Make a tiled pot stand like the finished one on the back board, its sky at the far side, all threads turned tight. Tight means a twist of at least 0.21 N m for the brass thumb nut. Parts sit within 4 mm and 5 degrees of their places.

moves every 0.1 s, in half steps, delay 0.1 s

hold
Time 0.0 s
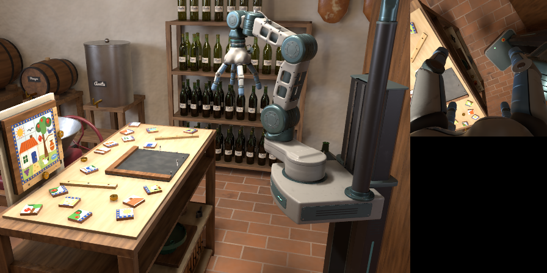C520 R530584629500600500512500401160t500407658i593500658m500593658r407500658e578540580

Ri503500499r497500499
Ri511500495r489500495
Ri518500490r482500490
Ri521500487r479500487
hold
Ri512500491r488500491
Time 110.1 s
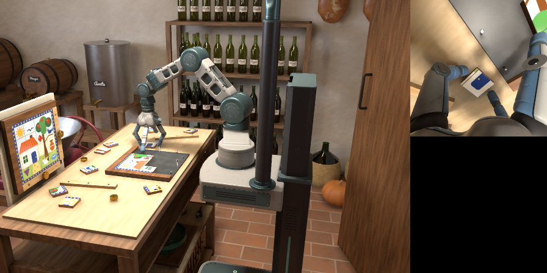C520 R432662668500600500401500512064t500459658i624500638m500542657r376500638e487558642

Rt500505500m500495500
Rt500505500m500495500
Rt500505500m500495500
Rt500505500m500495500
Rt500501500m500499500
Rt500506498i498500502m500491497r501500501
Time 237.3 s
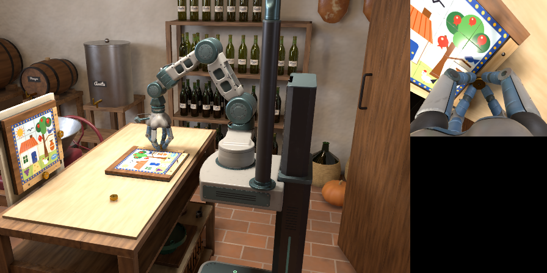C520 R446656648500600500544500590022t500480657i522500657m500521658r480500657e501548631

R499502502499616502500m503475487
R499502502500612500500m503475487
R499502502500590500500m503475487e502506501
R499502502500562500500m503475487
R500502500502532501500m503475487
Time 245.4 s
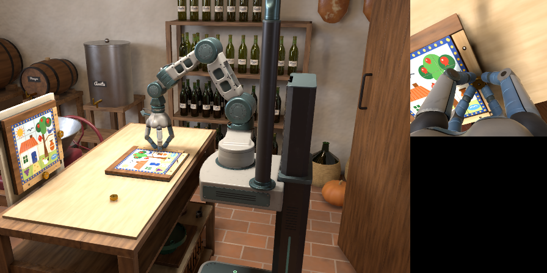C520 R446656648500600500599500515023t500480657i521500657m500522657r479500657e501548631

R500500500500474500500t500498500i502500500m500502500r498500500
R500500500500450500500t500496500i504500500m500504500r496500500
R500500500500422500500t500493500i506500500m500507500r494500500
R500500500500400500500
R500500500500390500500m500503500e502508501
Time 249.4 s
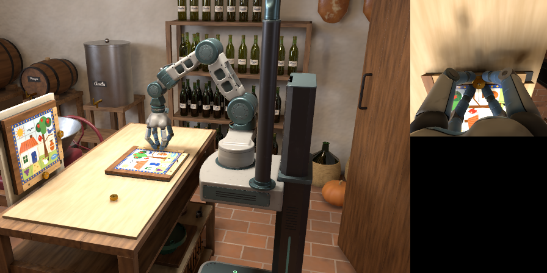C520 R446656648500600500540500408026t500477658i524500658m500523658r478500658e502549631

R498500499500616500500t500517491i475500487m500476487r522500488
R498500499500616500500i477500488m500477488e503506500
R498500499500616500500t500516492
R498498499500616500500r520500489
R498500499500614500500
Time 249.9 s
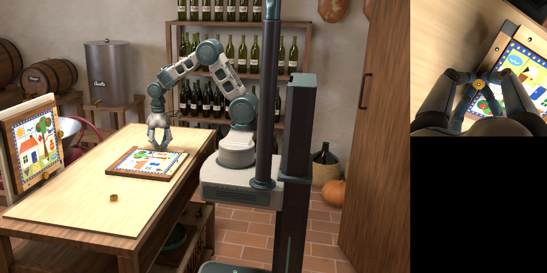C520 R446656648500600501439500421023t500480657i521500657m500521657r479500657e502549631

R498500499499614502500
R498498499499616502500
R498500499500616500500
R498500499500616500500e503504500
R498498499500616500500
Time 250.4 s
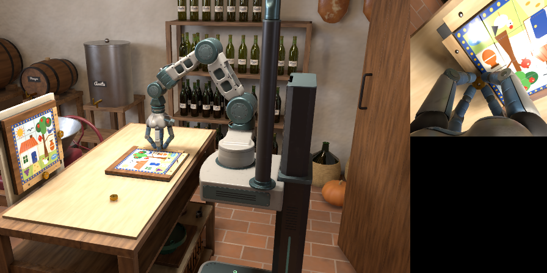C520 R446657648500600500401500515023t500480657i521500657m500521657r479500657e501548631

R498500499499616502500
R498500499500614500500
R500498500500614500500
R500500500500616500500
R500500500500616500500e503500500
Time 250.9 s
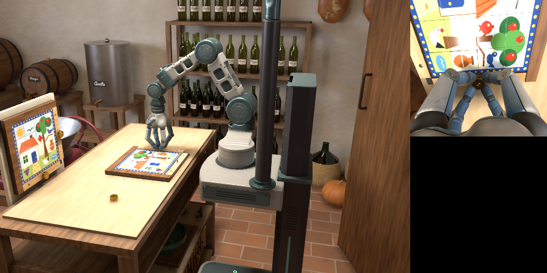C520 R446657648500600500465500594023t500480657i521500657m500521657r479500657e501548631

R500500500500616500500
R500500500500616500500
R500500500500616500500
R500500500500616500500e503500500
R500500500500616500500
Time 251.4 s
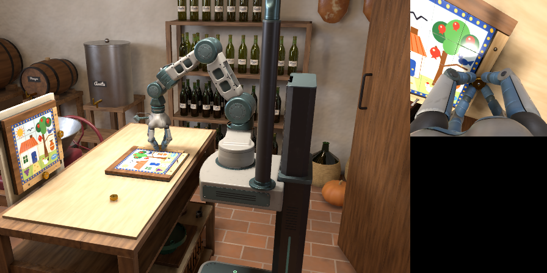C520 R446657648500600500565500576023t500480657i521500657m500521657r479500657e501548631

R500500500500612500500
R500500500500590500500
R500500500500562500500
R500500500500532500500
hold
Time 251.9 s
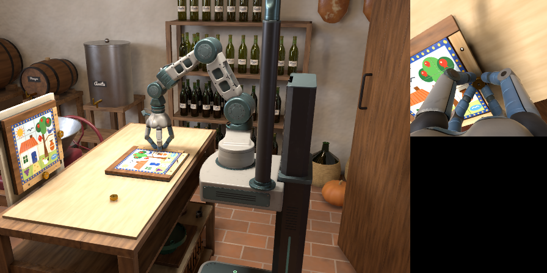C520 R446657648500600500600500506023t500480657i521500657m500521657r479500657e501548631

Rt500513494i481500491m501481490r517500491
R500500500500500500500t500511495i484500493m501484492r514500493
Rm501484492
Rt500508497i488500495m501488495r511500495
R500500500500498500500t500503499i496500498m500496498r504500498
R500500500500492500500t500499500i501500500m500501500r499500500
R500500500500472500500t500497500i503500500m500503500r497500500e504508501
R500500500500448500500t500495500i505500500m500505500r495500500
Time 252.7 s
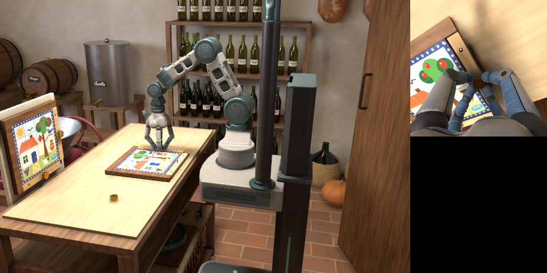C520 R446657648500600500600500506025t500479658i522500658m500522657r478500657e501548631

R501500498500420500500t500493500i507500500m500507500r493500500
R498500499500396500500i505500500m500504500r495500501
R500500500500386500500
R502498501500384500500
R500500500500382500500
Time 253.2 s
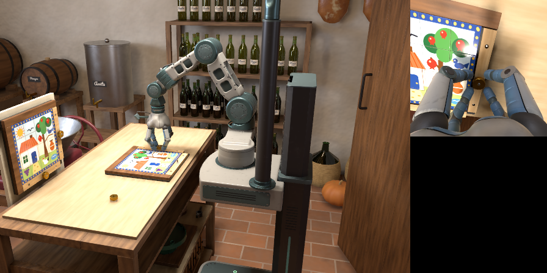C520 R446657648500600500567500574039t500471658i529500658m500529658r471500658e501548631

R500500500500382500500e503504500
R500500500500384500500
R500498500500384500500
R500500500500382500500
R500500500500382500500
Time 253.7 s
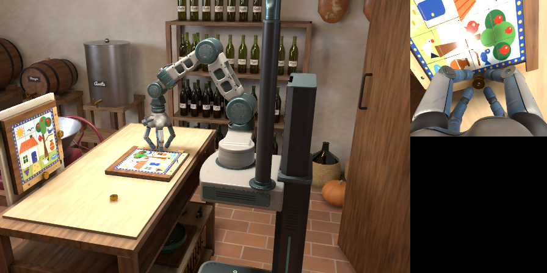C520 R446656648500600500466500594039t500471658i529500658m500529658r470500658e502548631

R500500500500384500500e502508501
R500500500501384498500
R503500500501384498500
R498500499500382500500
R500500500500382500500
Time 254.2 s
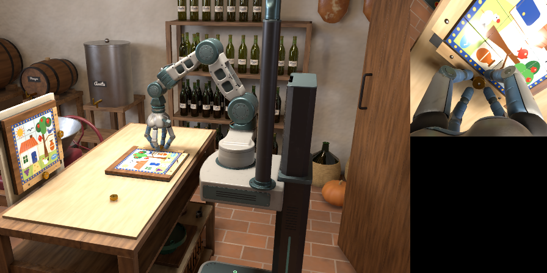C520 R446656648500600500403500525039t500471658i529500658m500529658r470500658e502549631

R502498501500384500500
R500498500500384500500
R498500499500384500500e503506500
R500500500500384500500
R503500500500384500500
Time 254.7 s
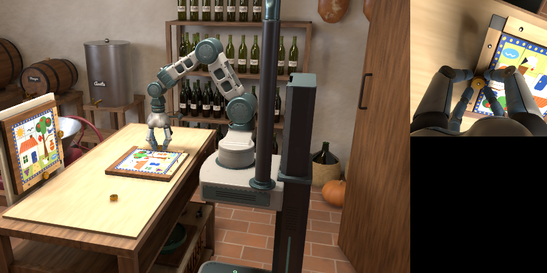C520 R446656648500600500440500420039t500471658i529500658m500529658r470500658e502549631

R500500500502382501500
R498500499502382501500
R500498500500384500500
R500500500500388500500e506504499
R500500500500410500500
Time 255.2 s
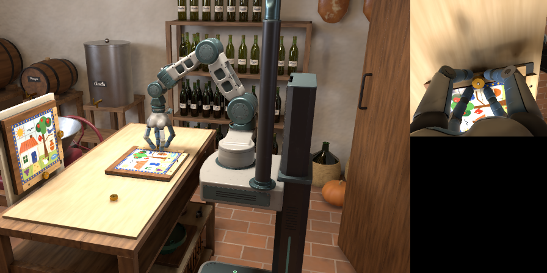C520 R446656648500600500543500409039t500471658i529500658m500529658r470500658e502549631

R501500498502436501500
R500500500502466501500
hold
hold
hold
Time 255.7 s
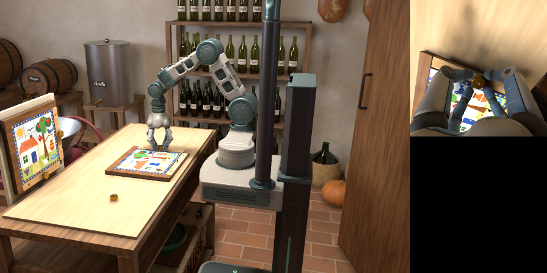C520 R446656648500600500581500442039t500471658i529500658m500529658r470500658e503549631

R500500500500502500500t500506500i494500500m500495500r506500500
R500500500500504500500
R500500500500506500500t500506500i494500500m500495500r506500500
R500500500500510500500t500506500i494500500m500495500r506500500
R500500500498526499500t500501500i494500500m500495500r506500500
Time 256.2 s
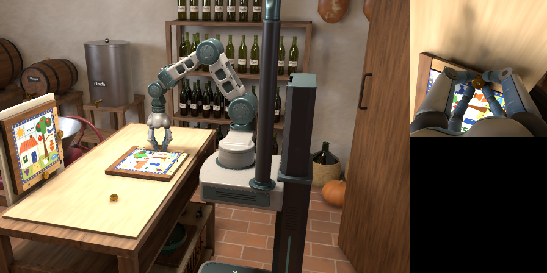C520 R446656648499600500579501439029t500476658i523500658m500524658r476500658e503549631

R500500500498546499500t500500499i499500500m500495500r501500499
R500500500500576500500t500508496i491500495m500492496r510500495
R500500500500602500500t500514494i483500491m500485492r518500491
R500500500500614500500t500518492i476500487m500478488r525500487
R500500500500616500500i478500488e503504500
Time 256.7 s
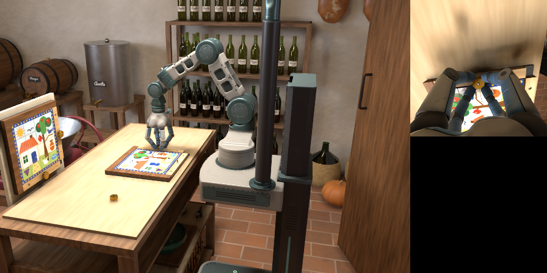C520 R446656648500600500526500404024t500478657i521500657m500521657r478500658e502549631

R500500500501616498500i478500488m500479488
R500498500500616500500
R500500500498616499500
R500498500500616500500
R502500501500614500500
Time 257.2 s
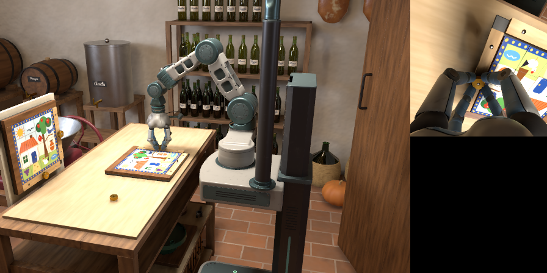C520 R446656648500600500428500430023t500479657i521500657m500521657r479500658e502549631

R502500501500614500500e504506501
R502498501500616500500
R502498501500616500500
R502500501499616502500
R503500500499616502500
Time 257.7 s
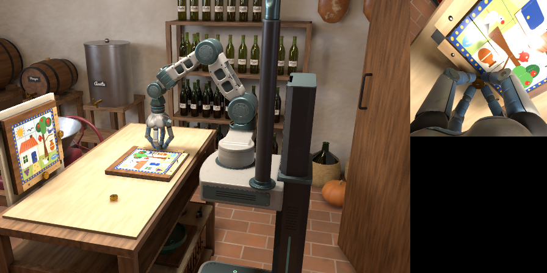C520 R446656648500600501404500529023t500479657i521500657m500521657r479500658e502549630

R503500500500616500500
R503500500498616499500
R503500500500616500500e506504499
R503500500500616500500
R503498500500616500500
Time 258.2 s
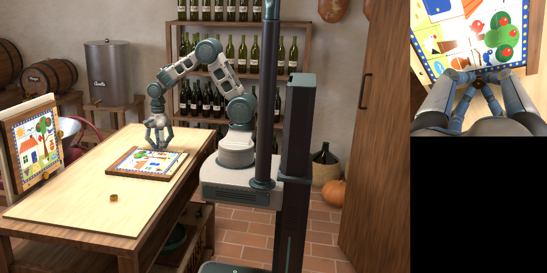C520 R446657648500600500479500598023t500479657i521500657m500521657r479500658e502549631

R501500498499616502500
R501500498499616502500
R501500498500614500500
R501500498500614500500
R501500498500612500500e503504500
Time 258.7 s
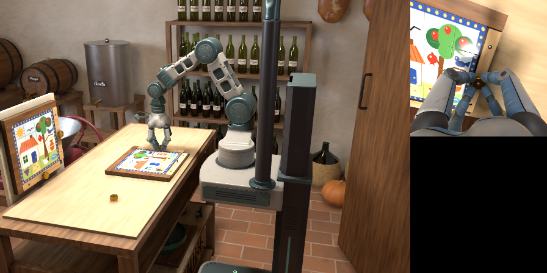C520 R446657648500600500575500566023t500479657i521500657m500521657r479500658e501548631

R501500498500590500500
R501500498500562500500
R501500498500532500500
hold
hold
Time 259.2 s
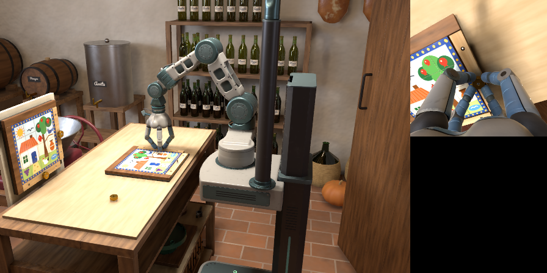C520 R446657648500600500599500511023t500479657i521500657m500521657r479500658e502548631

Rt500511495i483499491m500484492r518499491
R501498498500492500500t500504498i494500497m500494497r506500497
R501500498500472500500t500499500i501500500m500501500r499500500
R500500500500448500500t500497500i503500500m500503500r497500500
R500500500501420498500t500496500i505500500m500505500r495500500
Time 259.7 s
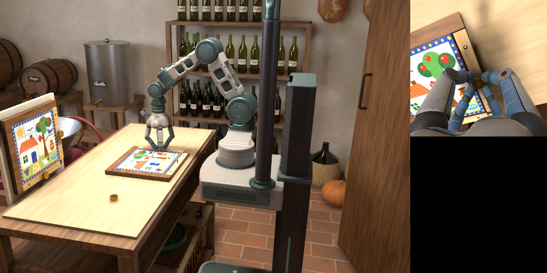C520 R446657648499600500598501519025t500477658i522500658m500522657r478500658e502548631

R500500500501398498500t500494500i507500500m500507500r493500500
R500500500500390500500r495500500
R500500500500388500500t500498500i503500500m500503501e503502500
R500500500500386500500
R500500500500386500500
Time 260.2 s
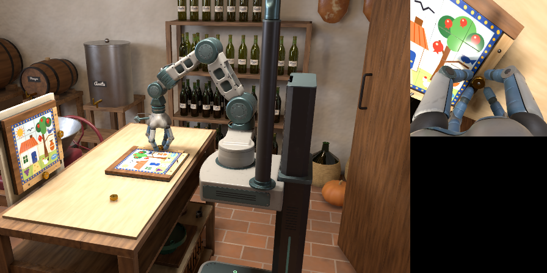C520 R446657648500600500537500593039t500471658i529500658m500529658r471500658e501548631

R498500499500386500500
R500500500500388500500e502508501
R500500500500388500500
R500498500500386500500
R498500499500386500500
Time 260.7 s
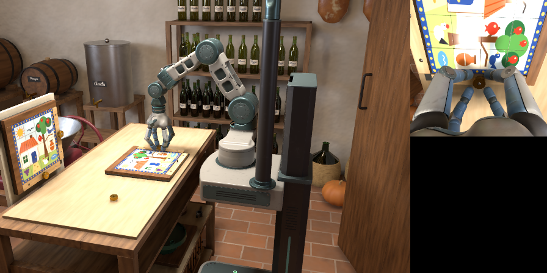C520 R446657648500600500438500579039t500471658i529500658m500529658r471500658e502549631

R500500500501388498500
R502500501501388498500
R500500500500386500500
R500500500500386500500e506506499
R500498500500388500500
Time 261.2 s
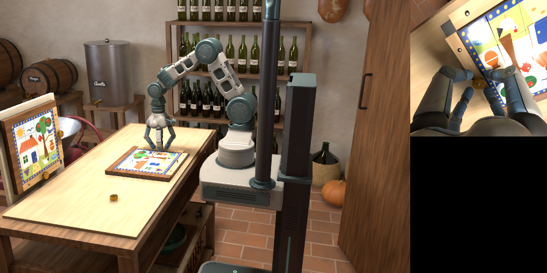C520 R446657648500600500401500485039t500471658i529500658m500529658r471500658e501548631

R501500498500388500500
R498500499500386500500
R500500500500386500500
R500500500500388500500
R500500500502388501500
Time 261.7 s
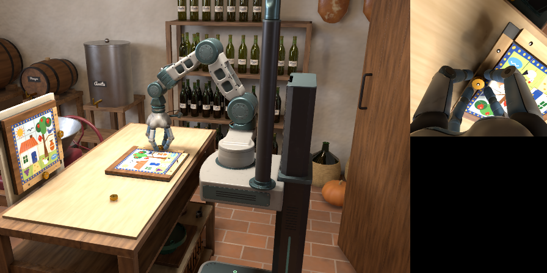C520 R446656648500600499463500407039t500471658i529500658m500529658r471500658e502549631

R500500500502386501500e504504498
R500500500500386500500
R500500500500392500500
R498500499500412500500
R500500500502438501500
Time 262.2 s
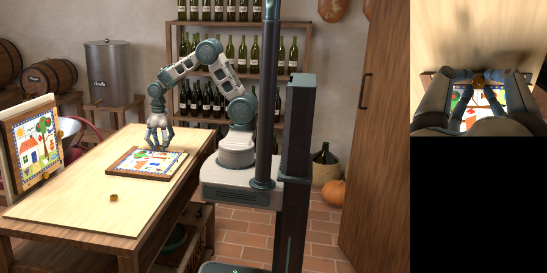C520 R446657648500600500559500419039t500471658i529500658m500529658r471500658e502549631

R502500501502468501500
hold
hold
R500498500500504500500t500506500i494500500m500493500r506500500
hold
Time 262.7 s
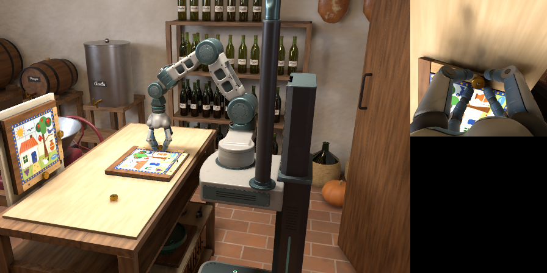C520 R446657648500600500574500433039t500471658i529500658m500529658r471500658e502549631

R500500500500506500500t500506500i494500500m500493500r506500500
R500500500500510500500t500506500i494500500m500493500r506500500
R500500500498526499500t500501500i494500500m500493500r506500500
R500500500498546499500t500502499i499500499m500497498r502500499
R500502500500576500500t500514493i482500490m500480489r519500490e503504500
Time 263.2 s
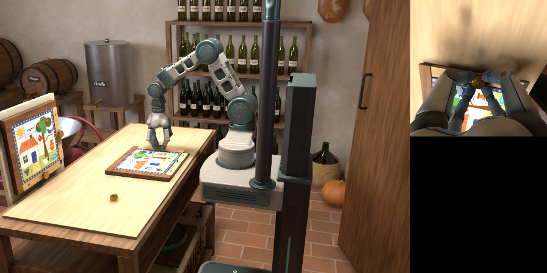C520 R446656648500600500563500422026t500477659i522500659m500522659r477500659e502549631

R500502500500602500500t500525486i466500478m500464476r535500477
R500500500500614500500t500532479i456500466m500454464r545500465
R500500500501616498500i458500467
R500498500500616500500
R500498500500616500500r543500466e503502500
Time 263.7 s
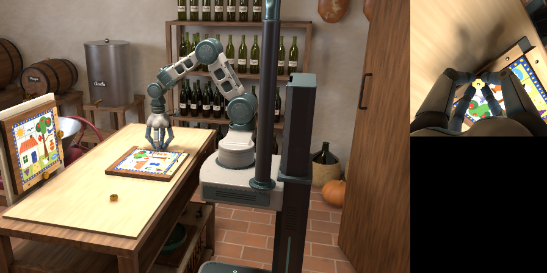C520 R446657648500600500474500404021t500480657i520500657m500520658r479500657e502549631

R500498500500614500500t500530481
R500498500500614500500
R500498500500616500500
R502498501500616500500
R502498501498616499500e500506503
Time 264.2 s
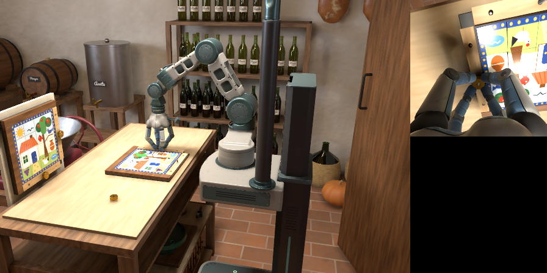C520 R446657648500600500406500466021t500480657i520500657m500520658r479500657e502549631

R502500501498616499500
R503498500500616500500
R503498500500616500500
R503500500500616500500
R503500500498616499500
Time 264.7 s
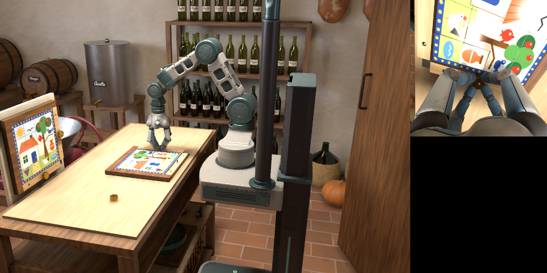C520 R446657648500600500425500566021t500480657i520500657m500520658r479500657e502549631

R501498498498616499500e499504502
R501498498500616500500
R503498500500614500500
R501500498500614500500
R501500498500616500500
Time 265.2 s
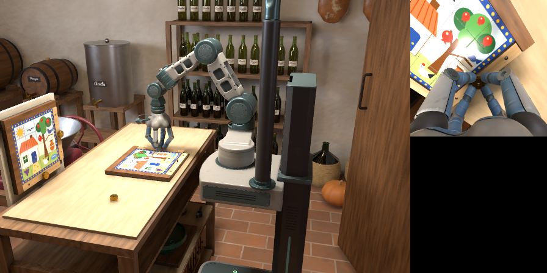C520 R446657648500600500531500595021t500480657i520500657m500520658r480500657e501548631

R501500498499616502500e504502501
R501500498499616502500
R501498498500612500500
R501500498500592500500
R501500498500566500500
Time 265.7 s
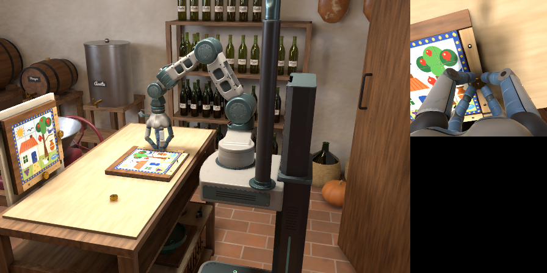C520 R446657648500600500597500523021t500480657i520500657m500520658r480500657e501548631

R501498498500536500500
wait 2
Rt500523487i466500477m500464475r534500477
R501496498t500508496i487500494m500486493r513500494
R501494498t500499500i501500500m500501500r499500500
R500490500t500497500i503500500m500503500r497500500
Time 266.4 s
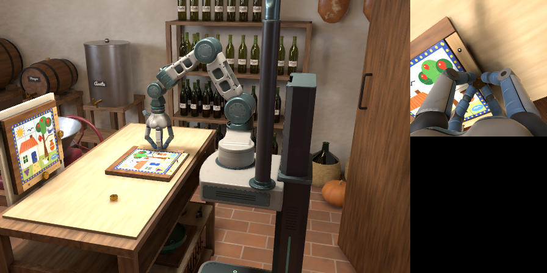C520 R446657648500600500600500503022t500479657i521500657m500520658r479500657e501548631

R500474500t500496500i504500500m500505500r495500500
R500462497499500502500t500486500i513500500m500516499r486500500
R494474475500482500500t500488500i512500500m500514499
R485492451500458500500t500493500m500509499r492500500
R476500423500432500500i503500500m500502500r497500500e488502476
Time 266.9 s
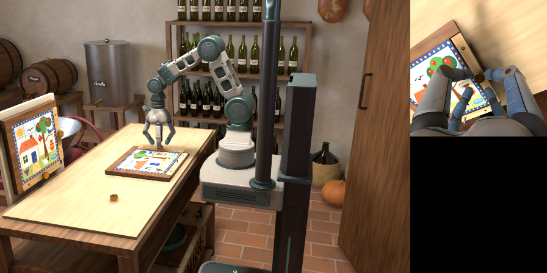C520 R446651647499600500600501503044t500468657i530500658m500531658r470500657e504546629

R472500402500414500500e485502468
R471500391500404500500e477504464
R467500386500398500500
R467500386500398500500
R469500384500398500500
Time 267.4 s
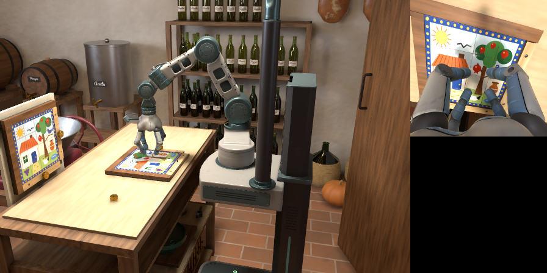C520 R438651621500600500566500575052t500465657i536500658m500536658r465500658e499546621

R467500383498398499500
R467500383498398499500
R467500386500398500500
R467500386500398500500
R467500386499398502500e458520450
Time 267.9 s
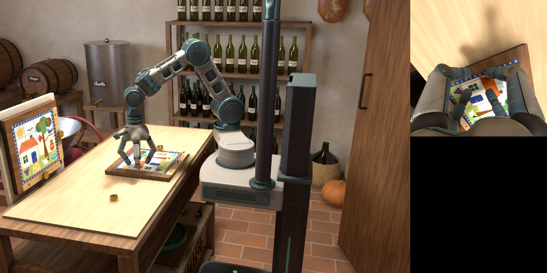C520 R430651590500600500477500597052t500465657i536500658m500536658r465500658e487547609

R466500385499398502500
R469500384500398500500
R467502386500400500500
R470504395498408499500
R474504409497420500500
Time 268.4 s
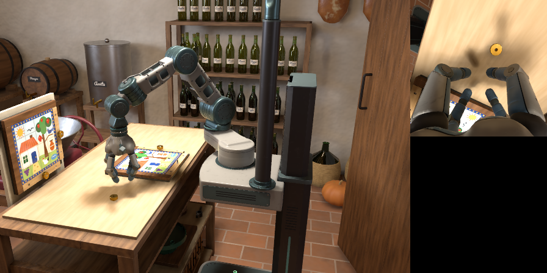C520 R421651559500600501408500539052t500465657i536500658m500536658r465500658e474552594

R481506430499438502500
R488506453499458502500
R496504476499478502500
R498502493
R500500500500500500500
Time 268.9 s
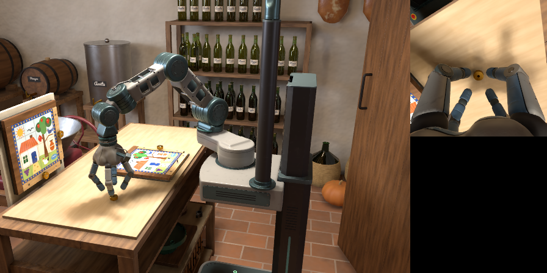C520 R417653543500600500401500489052t500465657i536500658m500536658r465500658e467556584

hold
hold
R499524502t500504500i495500500m500495500r505500500
R499548502
R499546502t500504500i495500500m500495500r505500500
R500528500t500504500i495500500m500495500r505500500
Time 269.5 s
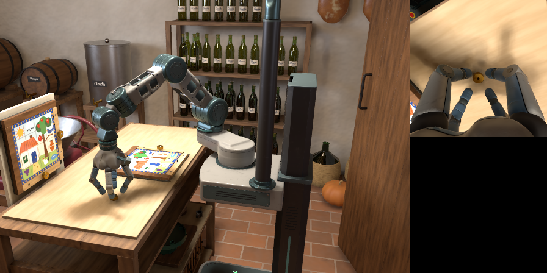C520 R417658543500600500401500489046t500468657i532500658m500532658r468500658e465558583

R502514501t500504500i495500500m500495500r505500500
R500508500t500504500i495500500m500495500r505500500
Rt500504500i495500500m500495500r505500500
Rt500504500i495500500m500495500r505500500
Rt500504500i495500500m500495500r505500500
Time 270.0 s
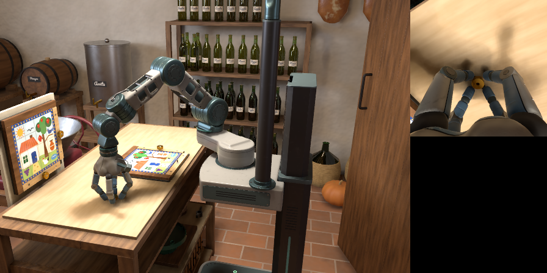C520 R416662543500600500401500489033t500474657i525500658m500525658r475500658e464560582

Rt500504500i495500500m500494500r505500500
Rt500499500i499500500m500494500r500500499
Rt500503499i494500498m500495498r506500498
Rt500509496i486500493m500487493r515500493
Rt500514493i479500489m500481489r522500489
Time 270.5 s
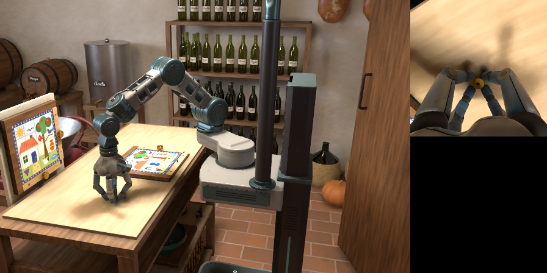C520 R416662543500600500401500489026t500476658i522500658m500521659r477500658e464560582

R500496500t500510495i483500491m500485492r517500492e505504504
R500476500i484500492
R503454502500496500500
R512446517500480500500
R526452535500458500500
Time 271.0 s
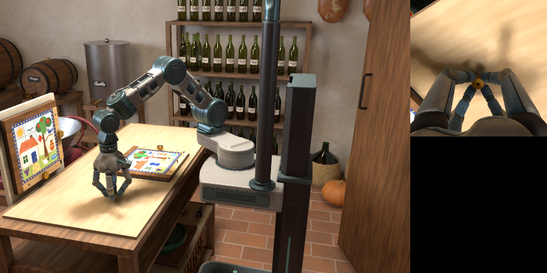C520 R417657543500600500401500488023t500478657i521500657m500520657r479500658e466558584

R543470556500434500500i483500491m500484491r518500491
R554488570500416500500t500512495i481500490m500482490r520500490
R561498578501406498500t500513494i479500488m500480488r522500488
R563500582501400498500t500514494i478499488m500479489r523499488
R564500583501398498500
